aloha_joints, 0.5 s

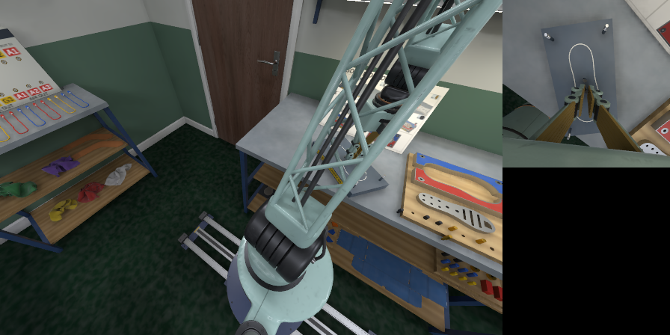R joints 100 19 133 0 28 -44, -60 -504 68, 0 0 -100, -83 -55 0, 8. Torso joints 20. Base. Camera 23 147 595, 36 -52 -77, -83 -56 0
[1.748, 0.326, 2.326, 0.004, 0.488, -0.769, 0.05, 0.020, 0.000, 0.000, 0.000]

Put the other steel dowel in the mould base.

[1.749, 0.324, 2.326, 0.004, 0.490, -0.770, 0.10, 0.021, 0.000, 0.000, 0.000]
